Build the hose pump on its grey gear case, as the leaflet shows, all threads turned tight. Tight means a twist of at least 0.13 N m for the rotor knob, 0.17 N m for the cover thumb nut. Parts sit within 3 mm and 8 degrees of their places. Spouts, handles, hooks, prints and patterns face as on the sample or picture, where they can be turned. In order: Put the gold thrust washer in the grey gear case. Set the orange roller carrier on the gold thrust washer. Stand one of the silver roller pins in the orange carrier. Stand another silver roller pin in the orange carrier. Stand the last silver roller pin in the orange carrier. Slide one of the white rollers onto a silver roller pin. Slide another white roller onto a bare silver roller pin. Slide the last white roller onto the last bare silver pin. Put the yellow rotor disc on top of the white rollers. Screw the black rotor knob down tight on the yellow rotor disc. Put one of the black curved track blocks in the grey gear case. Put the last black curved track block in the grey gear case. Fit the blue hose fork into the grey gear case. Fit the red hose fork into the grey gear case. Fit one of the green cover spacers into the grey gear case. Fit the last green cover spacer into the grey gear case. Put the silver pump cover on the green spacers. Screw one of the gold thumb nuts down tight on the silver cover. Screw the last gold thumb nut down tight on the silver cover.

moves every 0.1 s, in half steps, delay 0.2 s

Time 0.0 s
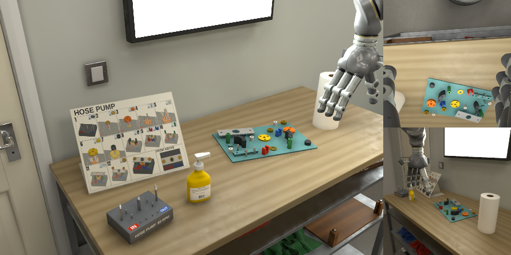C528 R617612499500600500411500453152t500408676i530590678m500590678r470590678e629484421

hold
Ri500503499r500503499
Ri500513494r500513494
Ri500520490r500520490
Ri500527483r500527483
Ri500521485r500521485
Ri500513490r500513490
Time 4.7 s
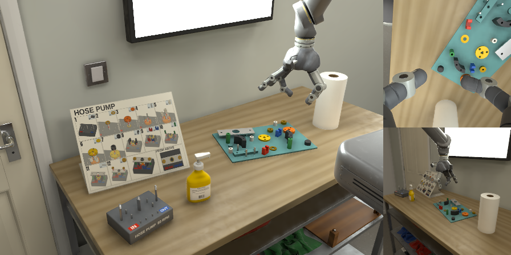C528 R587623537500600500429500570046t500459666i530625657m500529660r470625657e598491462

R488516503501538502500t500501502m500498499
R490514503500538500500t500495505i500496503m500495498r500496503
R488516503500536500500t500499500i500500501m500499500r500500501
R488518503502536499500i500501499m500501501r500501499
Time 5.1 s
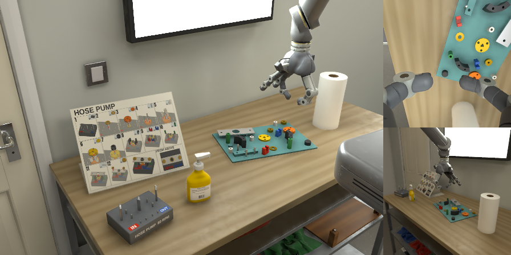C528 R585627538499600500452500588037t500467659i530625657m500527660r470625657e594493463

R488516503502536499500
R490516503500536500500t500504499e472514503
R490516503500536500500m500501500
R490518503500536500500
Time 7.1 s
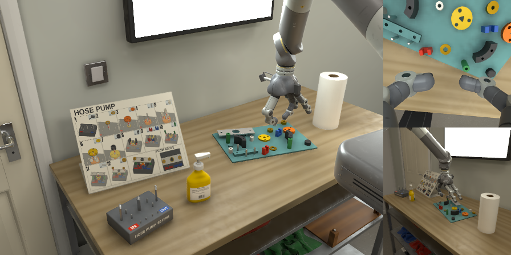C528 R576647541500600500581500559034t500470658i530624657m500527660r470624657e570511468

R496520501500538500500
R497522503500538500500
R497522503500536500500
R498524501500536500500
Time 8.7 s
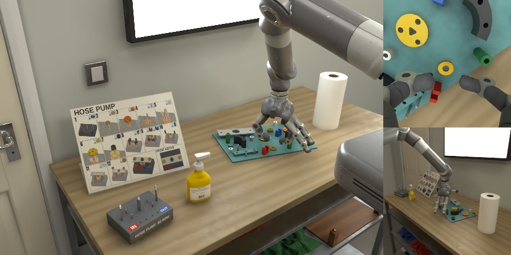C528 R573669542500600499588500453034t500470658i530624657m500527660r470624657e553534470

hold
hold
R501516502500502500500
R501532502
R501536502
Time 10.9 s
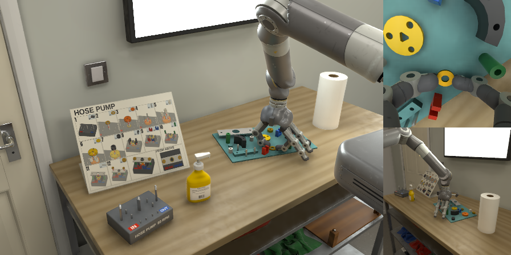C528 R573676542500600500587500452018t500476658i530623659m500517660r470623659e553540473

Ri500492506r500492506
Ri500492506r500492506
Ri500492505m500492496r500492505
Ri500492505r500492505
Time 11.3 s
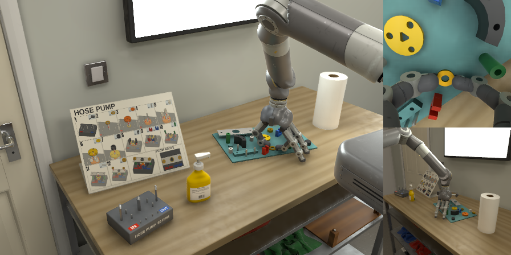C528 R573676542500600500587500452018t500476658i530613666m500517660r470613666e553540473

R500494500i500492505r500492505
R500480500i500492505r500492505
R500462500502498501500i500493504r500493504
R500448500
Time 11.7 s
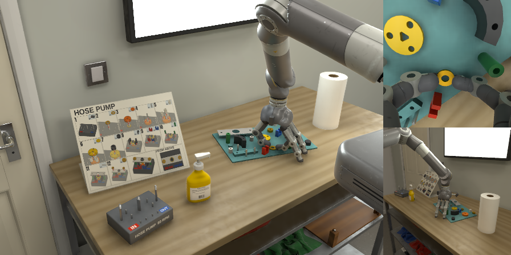C528 R573675542500600499587499452018t500476658i530605672m500517660r470605672e552540472

R500436500500498500500
R500424500498496501500i500498501r500498501
R497412495498496501500
R490404486500496500500
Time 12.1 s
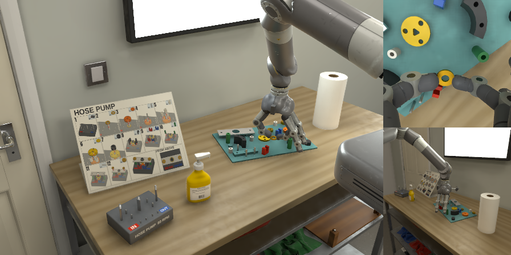C528 R573663542500600501588500453018t500476658i530600674m500517660r470600675e553532469

R481402474499494498500
R471408462499494498500
R459422449498494501500
R447440436498494501500
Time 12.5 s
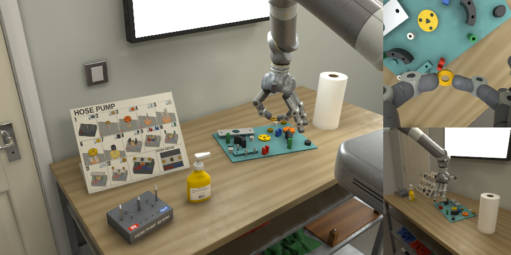C528 R571644539500600501590501456018t500476658i530599675m500517660r470599675e555518459

R440458425498494499500
R437476420499494498500e487478421
R436488418499492498500
R434496416498492501500
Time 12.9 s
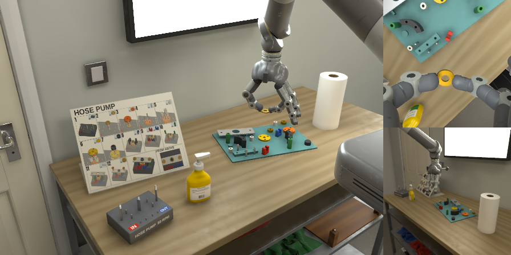C528 R558630524500600501592501460018t500476658i530599675m500517660r470598675e555507443

R434500416498494501500
R432500419499494498500
R431500421499492498500
R429502422498492501500
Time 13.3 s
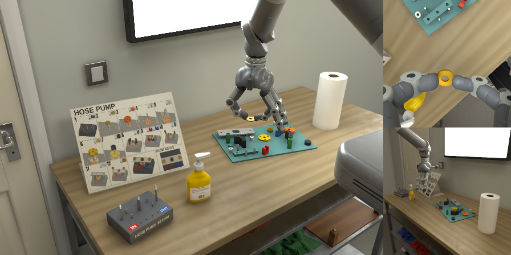C528 R543629506500600501594500465018t500476658i530599675m500517660r470598675e553503426

R426502425498492501500
R424500427498494501500
R421500430498494501500
R420500433500492500500
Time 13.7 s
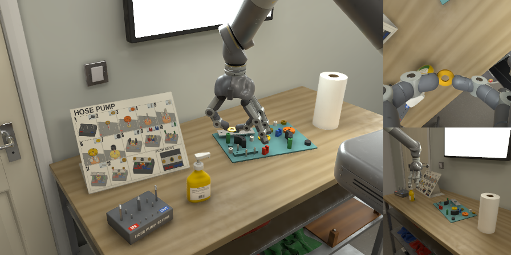C528 R527629489501600500596500471018t500476658i530599675m500517660r470598675e551503413

R418500435501492502500
R416500436501492502500
R413500441498494501500
R412500443498494501500
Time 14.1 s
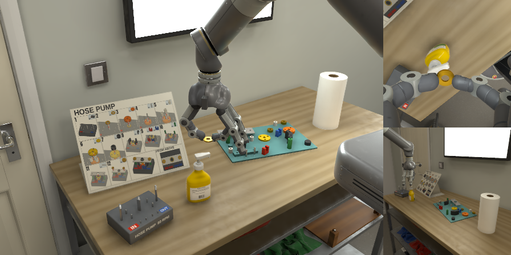C528 R508629474500600501597500476018t500476658i530599675m500517660r470598675e549506402

R412502443500494500500
R412506443501494502500
R413514445501492502500
R416524448e471550483
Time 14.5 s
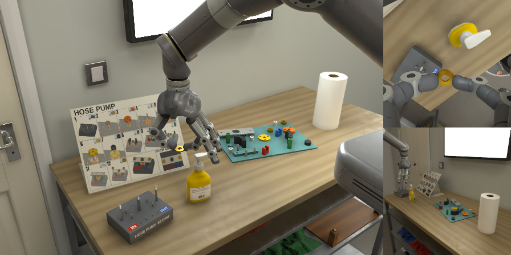C528 R488629462501600500598499480018t500476658i530599675m500517660r470598675e545512396

R422540451498494501500e467558486
R432558456499494502500
R448568469499494502500
R468572482
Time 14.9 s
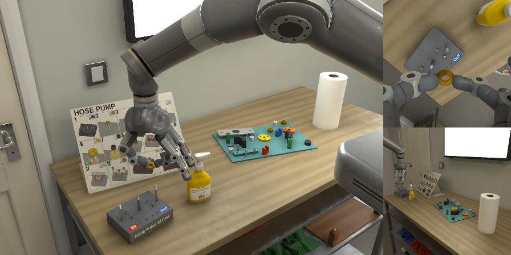C528 R470636450501600500599499485018t500476658i530599675m500517660r470598675e538524392

R483564492501498502500
R493552496501498502500
R498532501
R502514501
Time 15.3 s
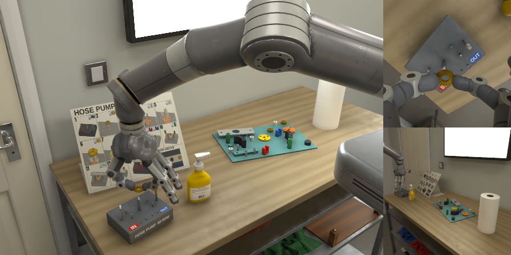C528 R463651446502600500599499488018t500476658i530599675m500517660r470598675e532536393

hold
hold
R500498500
hold
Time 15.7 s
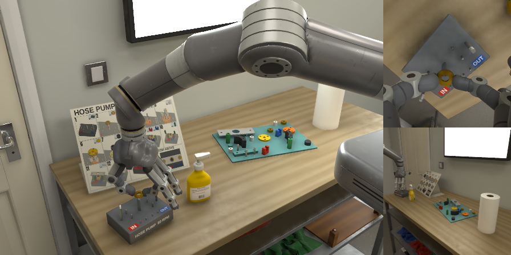C528 R463654447501600500599499488018t500476658i530599675m500517660r470598675e531538393

hold
R501498502
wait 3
R500500500501498502500
R499504498
R499506496501500502500
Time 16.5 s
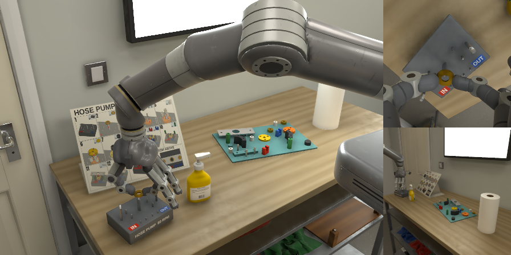C528 R463654447501600500599499488018t500476658i530599675m500517660r470598675e531538393

R499508498
R500510500
R501512502
R500510500
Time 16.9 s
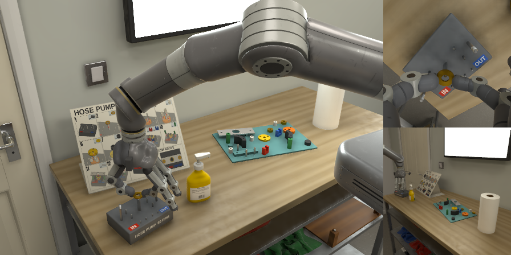C528 R463655446499600501599501489018t500476658i530599675m500517660r470598675e531538393

R500510500
R502510499
R502508501
hold
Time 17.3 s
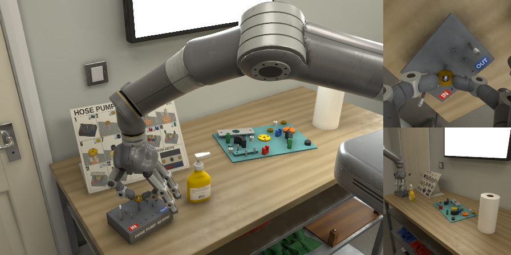C528 R463658446499600501599501489018t500476658i530599675m500517660r470598675e531539393

hold
R500512500
R500526500
R500532500
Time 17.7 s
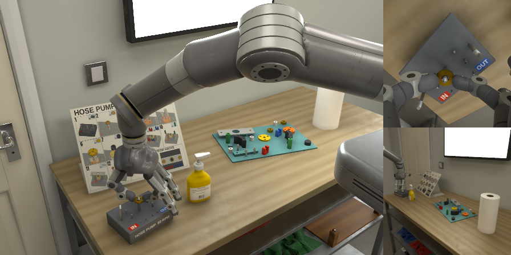C528 R463659446499600501599501489018t500476658i530599675m500517660r470598675e531540393

R500526500
R502520499
R500516500
hold
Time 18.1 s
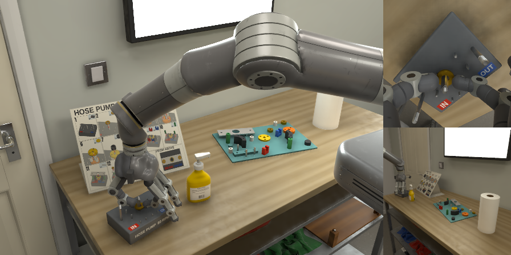C528 R463665446500600501599501489018t500476658i530599675m500517660r470598675e529544394

R500502500
hold
hold
R500498500t500504497i500499500m500494498r500499500
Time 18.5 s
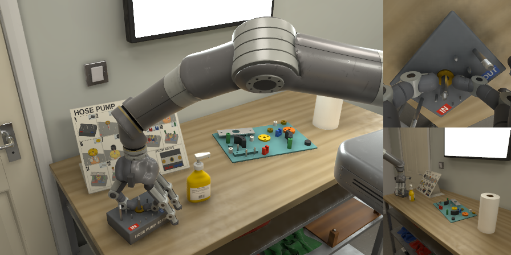C528 R463667446499600501599501489018t500476658i530599675m500517660r470598675e529545394

Rt500501499m500498499
Rt500499500i500501500m500501500r500501500
Rt500497500i500501500m500502499r500501500
Rt500496500m500504500
R500496500t500498500i500510494m500506500r500510494
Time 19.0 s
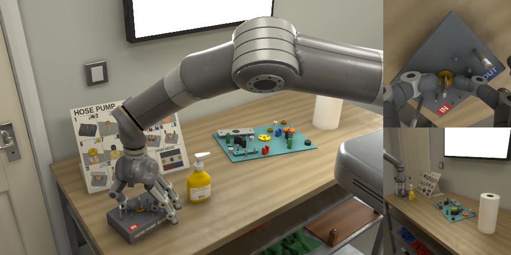C528 R463667446499600501599501489018t500476658i530598675m500517660r470598675e529545394

R500486500i500518489r500518488
R502476499t500501500i500519487r500519487
R502464499m500501500r500515489
R500456500i500508493r500510493
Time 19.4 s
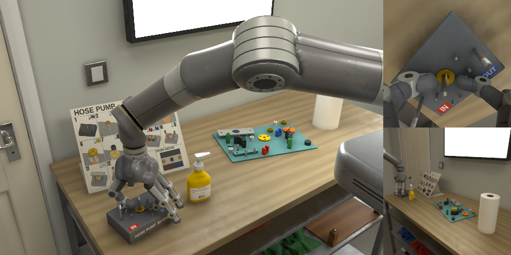C528 R463666446499600501599501489026t500473658i530608670m500523660r470607670e529544394

R500452500i500508493r500506495
R502456501i500509492
R501474502i500505496
R500492500i500505496r500503497
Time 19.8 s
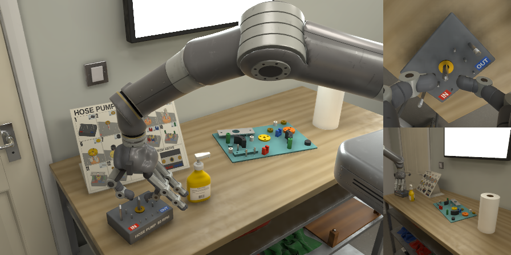C528 R463658446499600501599501489026t500474658i530618663m500523660r470623658e531538393

Ri500504496
R500500500i500502498
Ri500503498
Rt500493507i500504496m500508507
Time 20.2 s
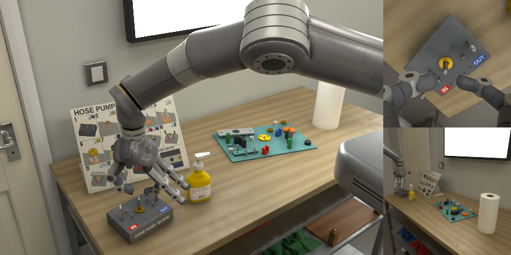C528 R463653446499600501599501489026t500474658i530623659m500523660r470622659e532536393

Rt500473519i500502498m500528518
Rt500452520m500551519
Rt500444510m500555509
Rt500462501m500537500
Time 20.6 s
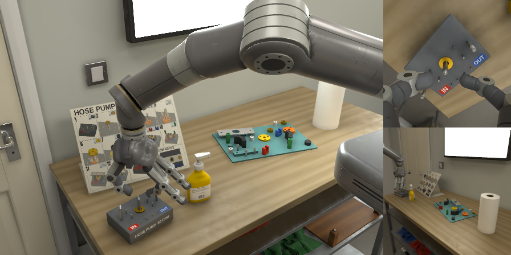C528 R463653446499600501599501489045t500466667i530625657m500534669r470622659e532536393

Rt500478497m500518497
Rt500490497
hold
R500496500t500502499m500496500r500503498
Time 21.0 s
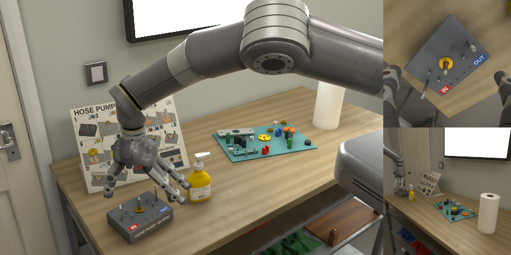C528 R463653446499600501599501489152t500412678i530625657m500589679r470622659e532536393

R502474501500502500500t500510499m500488500
R505446505500504500500t500511499
R514422513502506499500t500510499m500490499
R525414524504510499500t500508499m500490499
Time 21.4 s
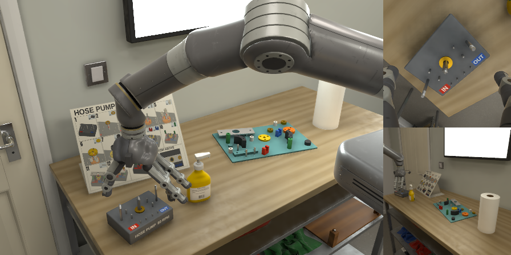C528 R463651446499600501599501488148t500413677i530625657m500584679r470623658e533535393

R542420540504512499500t500507500m500489500e526452495
R557434557501512498500t500507500m500488500
R568454569501514498500t500507500m500488500
R573472578503514497500t500507500m500488500
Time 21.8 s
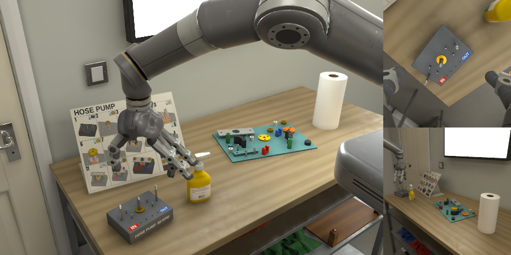C528 R469633452499600503598501481122t500425676i530625657m500570678r470625657e538524391

R575486577503514497500t500508500m500488500
R577494577504516499500t500508500m500488500
R577498577506516498500t500509500m500488500
R577498577505516497500t500509500m500488500
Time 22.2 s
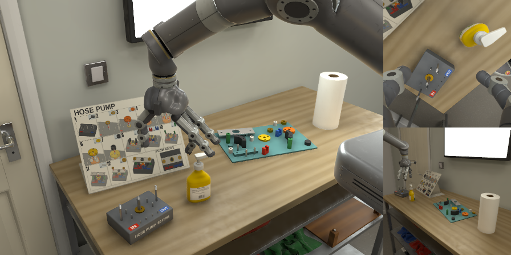C528 R485626467501600505596501471100t500432676i530625657m500555678r470625657e542516395

R577500579503516497500t500510500m500488500
R575500579503516497500t500510500m500488500
R577500579505516497500t500509500m500488500
R577500577505516497500t500511500m500495500
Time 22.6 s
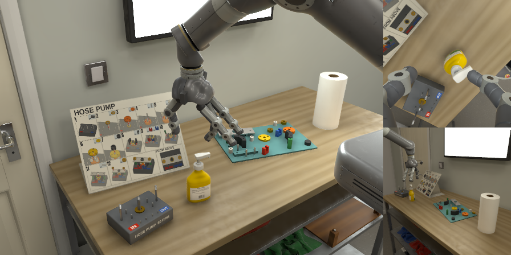C528 R502626484502600507591501460075t500442676i530625657m500541678r470625657e543513402

R577500577503518497500t500512500m500495500
R575498577503518497500t500512500m500496500
R577500577505518497500t500512500
R577500577505518497500t500513500
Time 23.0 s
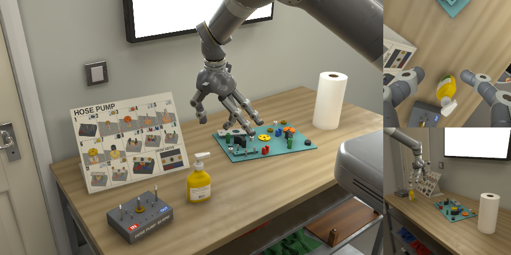C528 R519626501506599510585500448053t500454676i530625657m500531678r470625657e543513411

R577500577505516497500t500504499i500499501m500494499r500499501
R577500579503516497500t500503500i500499500m500499500r500501500
R577500579503518497500t500504499i500499501m500496499r500499501
R575498579505518497500t500510498i500495505m500490497r500495505
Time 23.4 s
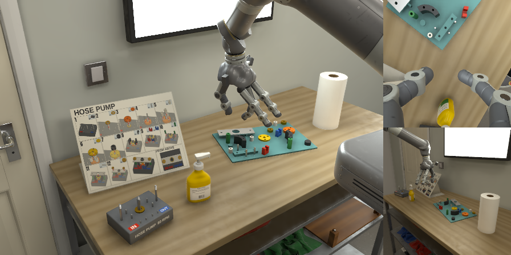C528 R537626518509599512578500437036t500467676i530625657m500526678r470624657e543514422

R575498577505516497500t500501500i500501500m500501500r500499500
R577500577503516497500t500500501m500505501r500503497
R575500577503516497500t500498501
R577500579503516497500i500502498m500504501
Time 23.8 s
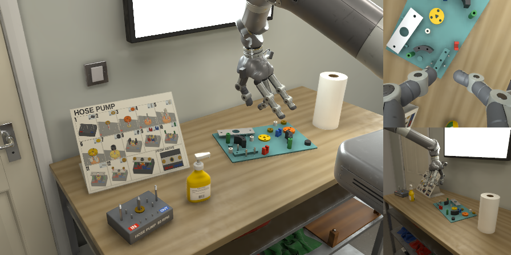C528 R554626535513598512569500427024t500472675i530622659m500520676r470621660e543518436

R575502577503516497500
R577506577503516497500
R574518575505516497500i500503497
R571530572505516497500
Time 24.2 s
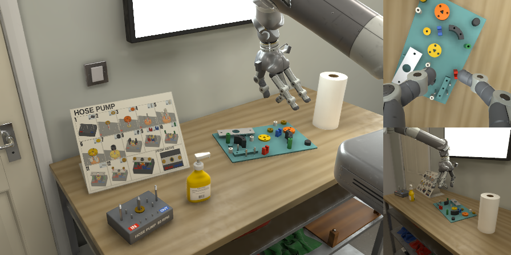C528 R571626552517598512559499419033t500470676i530623659m500527678r470625657e547523452

R563550566503514497500
R555568558503512497500
R541586543503512497500
R526594528503512497500
